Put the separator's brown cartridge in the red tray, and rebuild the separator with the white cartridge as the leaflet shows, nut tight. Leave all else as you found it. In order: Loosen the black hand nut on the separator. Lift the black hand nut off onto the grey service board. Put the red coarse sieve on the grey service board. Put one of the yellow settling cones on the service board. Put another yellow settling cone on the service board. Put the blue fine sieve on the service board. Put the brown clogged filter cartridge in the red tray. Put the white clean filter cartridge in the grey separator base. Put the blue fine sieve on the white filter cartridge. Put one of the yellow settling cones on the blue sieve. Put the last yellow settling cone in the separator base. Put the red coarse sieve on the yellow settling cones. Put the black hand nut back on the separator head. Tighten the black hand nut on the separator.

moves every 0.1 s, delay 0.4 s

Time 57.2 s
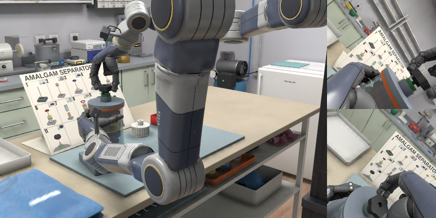C515 R457560529500600499423500564047t515516625i524578626m507578625r490541565l479539559e552517539 L455582525538490592592500462094t515507624i521398625m504397625r487398621l472397603e506574408

R502500498500537499500
R503500498500515499500
Lt499463501m501512501r501507501
hold
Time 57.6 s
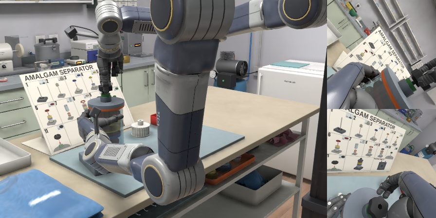C515 R456560530499600500495500600048t515515625i524578626m507578625r490540566l479539559e533515527 L455582525538490592592500462094t515507624i521398625m504397625r487398621l472397603e506574408

Rt500503500i499497500m500498500
R501500499500499500500t500505500i499494500m500495500
hold
R501500500500498500500t500505500i500494500m500495500
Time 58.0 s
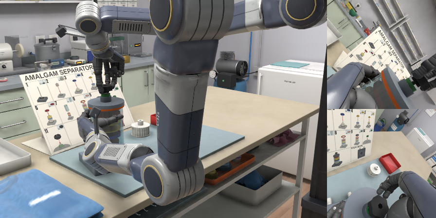C515 R456560529500600500529500596048t515515625i524578626m507578625r490540566l479539559e525515519 L455582525538490592592500462094t515507624i521398625m504397625r487398621l472397603e506574408

Rt501500500i500494500m500495500
R502499500500498500500t500499500i500499500
R501499499500497500500m500495500
R501500499500481500500t500507499i500496499m500499500e513499515
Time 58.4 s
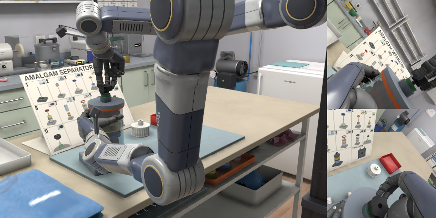C515 R456560529500600500528500596040t515519625i523573626m507574625r490540566l479539559e525515519 L455582525538490592592500462094t515507624i521398625m504397625r488398621l472397603e506574408

R501500499500460500500t501514498i500493499m499497499r500500497l500501498
R502500499499449500500i500492499m499496498l501500497e539502536
R502499500499449500500i499492498m500495498r500500497
R502498499500465500500t500513498i499490498m500494498r500500497l501500497
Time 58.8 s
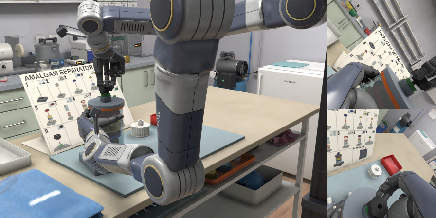C515 R456560529500600500525500597038t515517625i524571626m507571625r490540566l479539559e526515520 L455582525538490592592500462094t515507624i521398625m504397625r488398621l472397603e506574408

R501496499500486500500t500515497i498489498m500493498r500500497
Rt500516497r500500497l500500498
Rt500516496i498489497r500500497l500500498
Rt501514497l500500498
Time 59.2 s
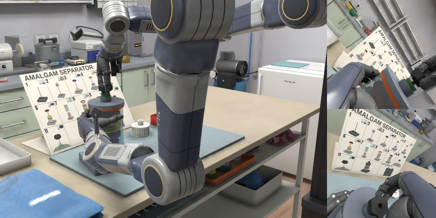C515 R456560529500600500467500594035t516521625i524571626m506570625r490540563l479539557e541516533 L455582525538490592592500462094t515507624i521398625m504397625r488398621l472397603e506574408

Rt501516497r500501497l500501498
R501498499t500511498i499491498m500495499
R501490499l500501499
R502481500r499501499l500501499
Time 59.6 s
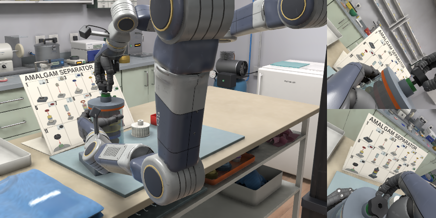C515 R456559529500600500447500585034t515521625i524571626m506570625r490540560l479539554e544516535 L455582525538490592592500462094t515507624i521398625m504398625r488398621l472397603e506574408

R514478504t501512498
R529480510r499501499l500501499e524493515
R542487515500501501500r500502499e535498518
R549496517t502514497m500495498e544504518
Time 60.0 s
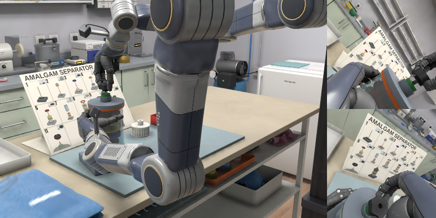C515 R456558529500600500448500585035t515520625i524570626m506570625r490541557l479540552e544515535 L455582525538490592592500462094t515507624i521398625m505398625r488398621l472397603e506574408

R549508517500501500500t502516497i499490498m500494498e546510514
R547518516500502499500t502517497e545514509
R538530513t501515497e541518504
R529540510t501512498i498492498m500496499 Lt500463502m500513501
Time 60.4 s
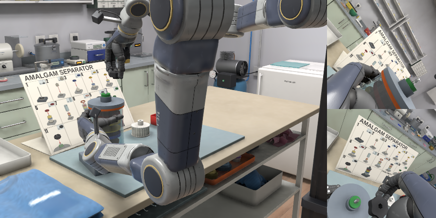C515 R467550533500600500448499585035t514520625i524570626m506570625r490542556l478541551e553513541 L455582525538490592592500462094t515507624i521398625m505397625r488398621l472397603e506574408

R521547507500501499500 L501495499
R516550504500502500500e520525492 L501489499501500499500
R513552503e517523491 L500481499
R513551503500501500500t501514497i499491498m500495498e515522490 L500475499t503463502i500519503
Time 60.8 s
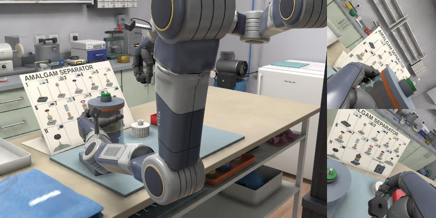C515 R487557540499600500450499587034t515520625i524570626m506570625r490543556l478541551e573519545 L455582525538490592592500462094t515507624i521398625m505397625r488398621l472397603e506574408

R512551502500501500500t502516497i499490498e512522489 L501472499
R510551502500502500500t502517496m500494498e508522488 L501470499
R506551501e503521488 L500468499
R503549500i499489497e499519488 L500464499501500500500t504463502m500512501r500508502
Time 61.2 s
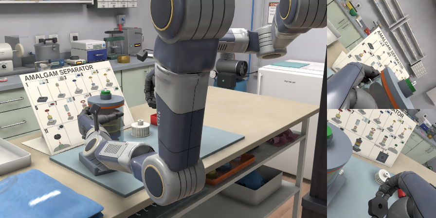C515 R494580543500600500451500587035t515520625i523570626m506570625r490543556l478541551e584530542 L455578525538489592592499462094t513507624i520399625m504398626r487398621l472397603e506574407

R502540498e497515490 L500456498
R501529498501501500500e496511493 L500448498
R501519498 L501443498501500500500r501506501
R500513499t501513498i499492498m500496499 L501442499
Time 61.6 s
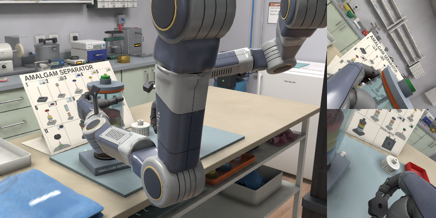C515 R498600545500600499453501588034t515520624i524570626m506570625r490543556l478541551e588539537 L455568525538489592592499462094t513507624i520399626m504398626r487398621l472397603e505574405

R501506500t501512498 L501442499
R501501499 L499444497
R501499499 L493454486
L485466471
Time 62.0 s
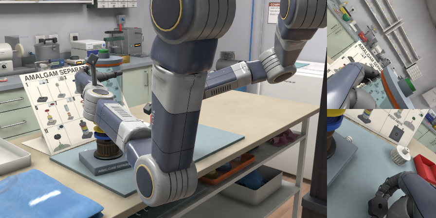C515 R498617544500600500454500589034t515520624i524570625m506570625r490543556l478541551e586545533 L455545525538489592592500462094t514508624i520399626m503398626r487399622l472397603e502574406

L477481459
L473494453
L472501451
L473501451
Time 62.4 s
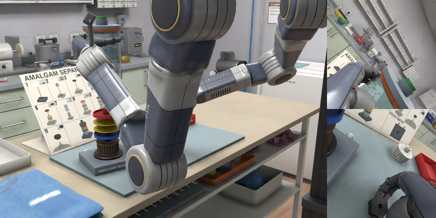C515 R498619545500600500454500589035t515520624i524570625m506570625r490543556l478541551e586546533 L454523524538489592592500462094t515508624i520399625m503398626r487399622l472397603e498572412

L474500453
L476501457
L481501466
L487500476
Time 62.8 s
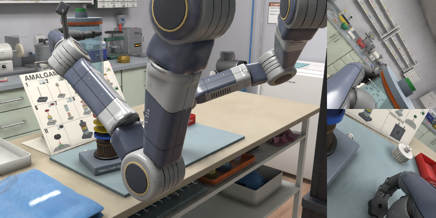C515 R498619544500600500454500589035t515520624i524570625m506570625r490543556l478541551e586546533 L442519505538489592593500462094t515508624i520399625m503398626r487399622l472397603e497573408

L494499487
hold
L501499499
hold
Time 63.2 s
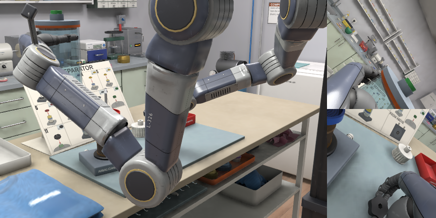C515 R498619545500600500454500589035t515520624i524570625m506570625r490543556l478541551e586546533 L432519487538489592592500462094t515508624i520399625m503398626r487399622l472397603e496573405

hold
hold
R500499498
L501499499
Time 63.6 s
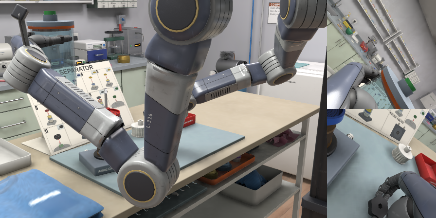C515 R498619545500600500454500589035t515520624i524570625m506570625r490543556l478541551e586546533 L430520483538488592592500462094t515508624i520399625m503398626r487399622l472397603e495573405

R500499499
hold
hold
Rt501511498m500497499
Rt500504500i499497500m500499500
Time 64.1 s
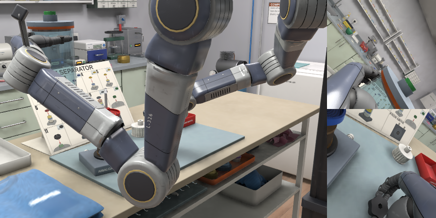C515 R498619544500600500454500589035t515520624i524570625m506570625r490543556l478541551e586546533 L430520483538488592592500462094t515508624i520399625m503398626r487399622l472397603e495573405

Rt500499500i500501500m500501500
R501498499t500498500i500502500m500502500
R501491499t500497500i500503500m500503500
R501482499t500496500i500504500m500504500
R501474499t500491500i500511500m500511500r500499504l500500502e502490507
R501470499i500511500m500511500l500499503e502487509
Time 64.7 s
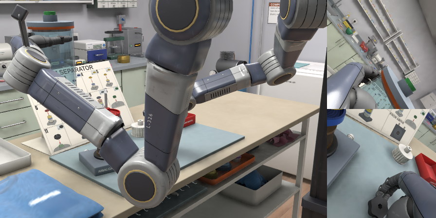C515 R498619544500600500454500589036t515519625i524570626m506570625r490543556l478541551e586546533 L430520483538488592592500462094t515508624i520399625m503398626r487399622l472397603e495573405

R501474499t500495500r500498507l501498506e501489507
R501481499r500500504l500499504e500493505
R501490499r500501503
Rr500500502l500500502
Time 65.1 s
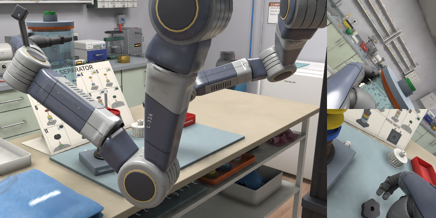C515 R498612544500600500454500589047t515514625i524576626m506576625r490543557l478541551e587543534 L430520483538488592592500462094t515508624i520399625m503398626r487399622l472397603e495573405

hold
hold
Ri499501500
Rt501495501i498507501m499490497
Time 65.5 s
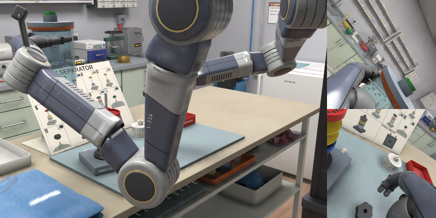C515 R498603544500600500454500589060t515509625i524584626m506584625r490542563l478540556e587540537 L430520483538488592592500462094t515508624i520399625m503398626r487399622l472397603e495573405

Rt500488500i495514500m499470481r500500501l500500501
Rt500482499i494517499m499463462r500499501
Rt500484498i494514497m500472458l501500501
Ri497508498r500499501
Ri497503499m501497486
Rm501499494 Lt501462502m502512501r500505501
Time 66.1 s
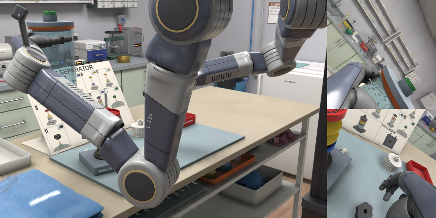C515 R498604544500600500454500589062t515501625i521595626m505563614r490541565l478539558e587540537 L430520483538488592592500462094t515508624i520399625m503398626r487399622l472397603e495573405

Rm501500496
R499496499499500502500t500512501i500491501m500500498
R495491498498500505500t500516501i500483502
R491484497496501508500t500514501i500484501
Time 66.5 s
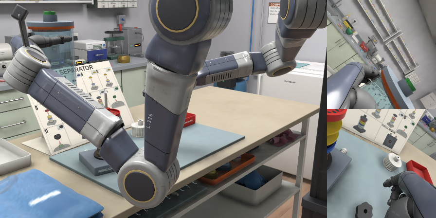C515 R498604544500600500454500589071t515488623i516605624m506543577r490540566l479539559e587540537 L430520483538488592592500462094t515508624i520399625m503398626r487399622l472397603e495573405

R488477495495502511500t500512500i500487500 Lt503463502
R485472494494502513500t500513500i500488500e506499500
R483470494493501515500t500513500i500487500e505499500
R482469495493501516500t500501500i500499500e505502498
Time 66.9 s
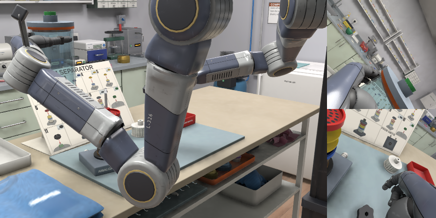C515 R496601544495600498454500589052t515501624i515593625m506543575r490540566l479539559e588540537 L430520484538488592592500462094t513507624i520399625m504398626r487398622l472397603e495573405

R482470494493502515500t500504500i500495500m500500499r500500499e503504497 Lt504463502
R482470493493502515500t500501500m500501500r500500501e501504497
R482470493492501516500t500503500
R481471493493501516500t500504500r500500501
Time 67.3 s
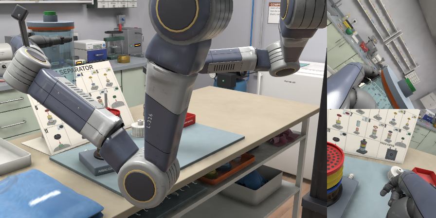C515 R488589542475596489456499590031t515515625i515578625m506543575r490540566l479539559e591540536 L430520483538488592592500462094t513507624i520399625m504398626r487398622l472397603e495573405

R480475492493502516500t500506499i500494499m500500499r500500499
R476482489494502513500t500503500i500499500m500499500r500500499
R470489486t500504499i500495499e474502501
R470495487499500502500t500499500i500502500m500500501e470496504
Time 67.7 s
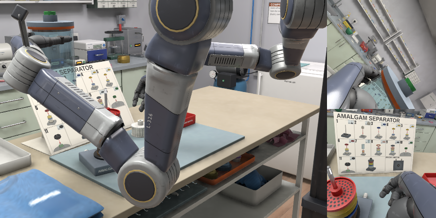C515 R479576539454586479458500591029t515516625i515575625m506544574r490540566l479539559e592542535 L430520483538488592592500462094t514507624i520399625m504398626r487398622l472397603e495573405

R477499490e476498502
R488501493e486500500
hold
hold
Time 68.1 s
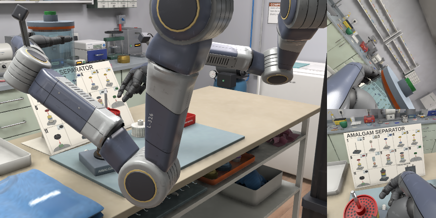C515 R468569534442577474460500592023t515520624i515573625m506543574r490540566l479539559e586545533 L430520483538488592592500462094t514507624i520399625m504398626r487398622l472397603e495573405

R502499499
hold
R498502498t500505500i500496500
R494507497 Lt504462502m500512501
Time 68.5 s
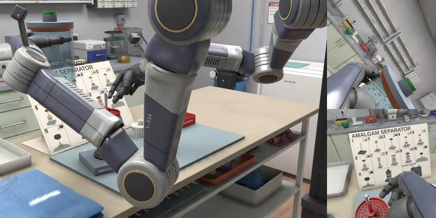C515 R462569532441577474460500592024t515519624i515574625m506544575r490540566l479539559e579545533 L430520483538488592592500462094t514507624i520399625m504398626r487398622l472397603e495573405

R492511495
R492513495t500504500i500497500
R494513496i500497500
R497512497t500503500i500497500
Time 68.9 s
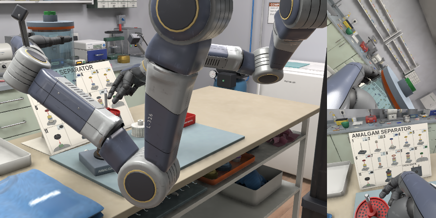C515 R461570531441577474460500592021t515521624i515572625m506544575r490540566l479539559e579545533 L430520483538488592592500462094t514507624i520399625m504398626r487398622l472397603e495573405

R500509498t500503500i500497500
Rt500503500i500497500
Rt500503500i500497500
Rt500503500i500496500
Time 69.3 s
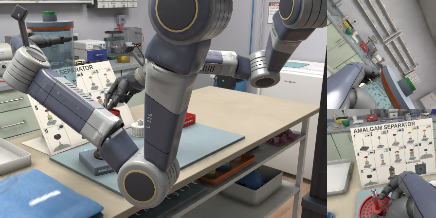C515 R457575530441577474460501592016t515526624i516569625m506544575r490540566l479539559e576547531 L430520483538488592592500462094t515507624i520399625m504398626r487398622l472397603e495573405

Rt500503500
Rt500499500i500496500
R501494500t499500500i499500500e499495504 Lt502463501m501512500
R501484500t500506499i500495499m500500499e498491507
